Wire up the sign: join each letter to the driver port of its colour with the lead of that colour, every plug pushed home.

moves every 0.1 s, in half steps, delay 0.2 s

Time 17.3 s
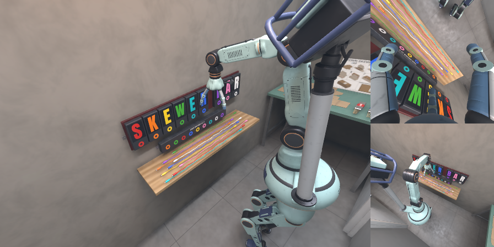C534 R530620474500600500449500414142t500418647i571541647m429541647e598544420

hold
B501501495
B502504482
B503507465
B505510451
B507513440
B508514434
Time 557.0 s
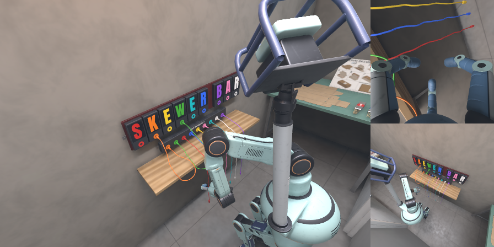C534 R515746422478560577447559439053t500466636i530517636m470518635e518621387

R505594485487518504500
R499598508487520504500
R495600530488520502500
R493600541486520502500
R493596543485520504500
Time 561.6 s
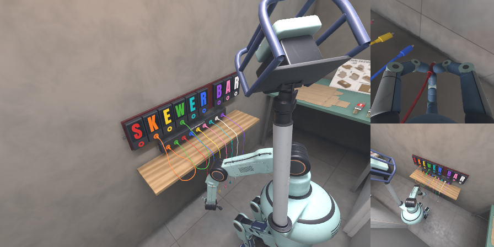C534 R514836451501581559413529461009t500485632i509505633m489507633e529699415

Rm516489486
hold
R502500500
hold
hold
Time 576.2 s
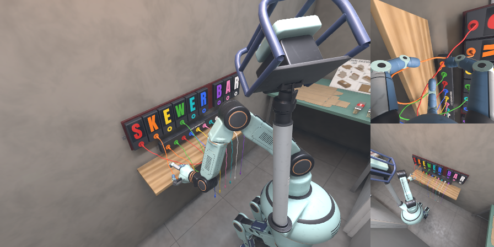C534 R465694415430533563525429565053t500465635i530517636m470517636e536592390

R568578507504492474500
R570580508502492474500
R570580508500492474500
R570580508500492474500
R568580507500494474500
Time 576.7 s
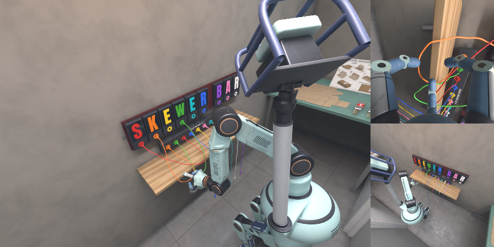C534 R484716417435547559501422563053t500465635i530517636m470517636e530600393

R568580507498494475500
R568578507498496477500
R570580508496496477500
R566576507496496477500
R570578508495498479500
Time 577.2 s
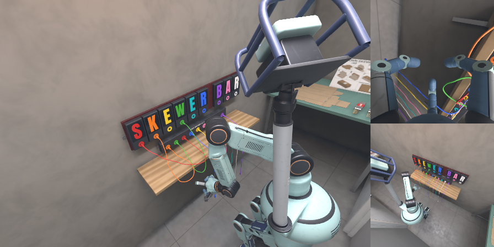C534 R503739419444562555479425563053t500465635i530517636m470517636e521615397

R565578509493498481500
R561580512493500481500
R553584521493498481500
R539584531490496484500
R527586543490494486500
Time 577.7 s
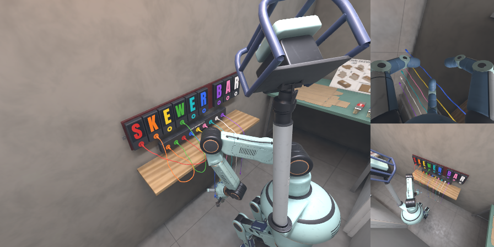C534 R522761421456574551464434566053t500465635i530517636m470517636e516635405

R520590550492490488500
R515590553491486492500
R515590555493484495500
R515588555495484495500
R515588553496482497500
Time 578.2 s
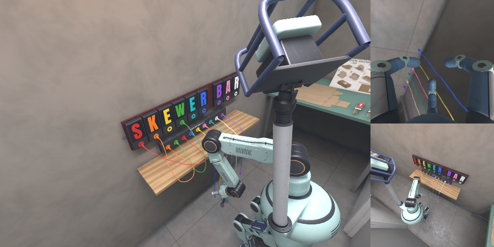C534 R530786433461582542452443567053t500465635i530517636m470517636e522656429

R517592556498478500500
R517590556502476500500
R515590553506476501500
R514586549508474501500
R513570541508478501500
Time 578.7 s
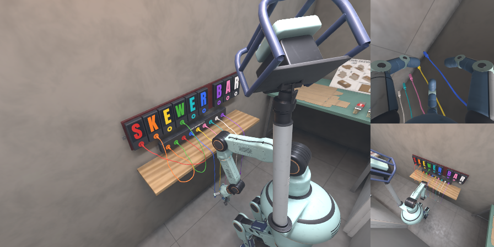C534 R534811448456584533439446557053t500465635i530517636m470517636e540676450

R511548530506484501500
R505528517504490501500
hold
hold
hold
